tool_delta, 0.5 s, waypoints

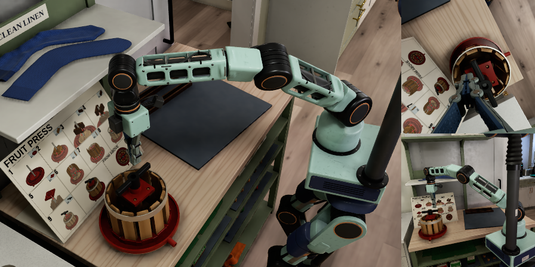R -181 871 838, 0 100 0, 68 0 -73, 0. Base. Camera 1108, 0 68 73, 100 0 0

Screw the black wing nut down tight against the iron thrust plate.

R469532497499499500550 B500500500
